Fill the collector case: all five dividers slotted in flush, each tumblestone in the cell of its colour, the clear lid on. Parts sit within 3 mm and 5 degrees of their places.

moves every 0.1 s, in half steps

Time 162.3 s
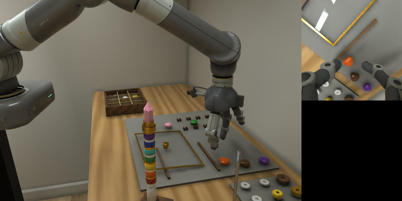C520 R547597430501600502560498580044t500465676i530625657m500533678r470625657e458483432

R507498490500442500500
R508498491500442500500
R508500491500442500500
R507500493500440500500
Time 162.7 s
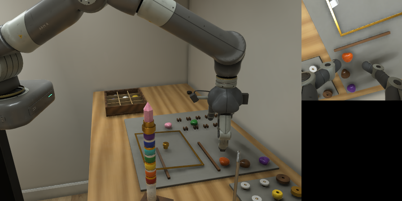C520 R549597428500600502513498599044t500465676i530625657m500533678r470625657e459486428

R506500492500440500500
R507504493500444500500
R507510493500448500500
R505514493498460499500
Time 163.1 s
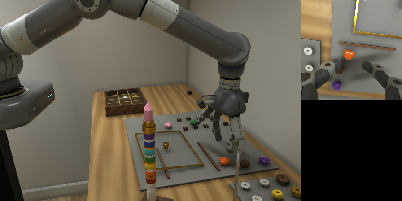C520 R550598427499600502469498595044t500465676i530625657m500533678r470625657e460490425

R502518497498474499500
R503512499500488500500
hold
hold
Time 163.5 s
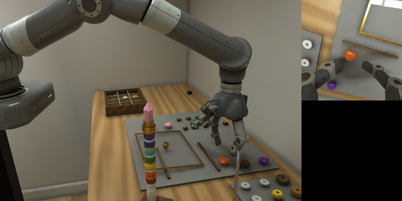C520 R551600426499600502457498590044t500465676i530625657m500533678r470625657e460492424

hold
R497516498500496500500
R495534497500492500500
R496544499
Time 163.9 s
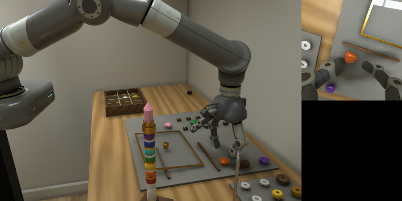C520 R550604426499600501455498589044t500465676i530625657m500533678r470625657e461493424

R499542502
R500534500
R501524498
R500514500
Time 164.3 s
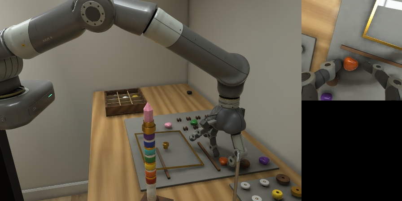C520 R550611426499600502454498589044t500465676i530625657m500533678r470625657e463497423

hold
hold
hold
Rt500508500i500501499m500492501r500502498
Rm500486496
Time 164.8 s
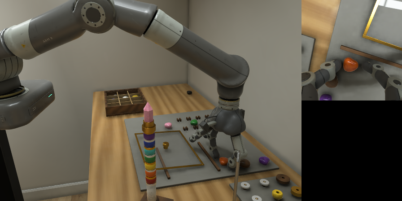C520 R550612426499600501454498589042t500466676i530625656m500531678r470625657e463498423

Rm500486496
Rm500487496
Rt500505500m500487495
Rt500508499m500487495
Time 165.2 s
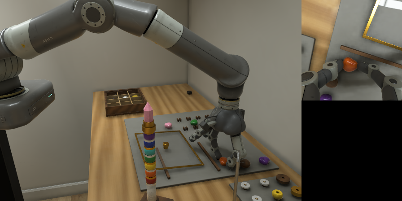C520 R550612426499600502454498589029t500470676i530626656m500522676r470626655e463497423

Rt500512498
Rt500515497
Rt500518495
Rt500519494
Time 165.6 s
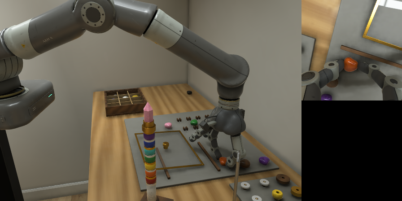C520 R550612426499600501454498589027t500473677i530626656m500523676r470627655e463497423

hold
hold
R500496500
R500490500
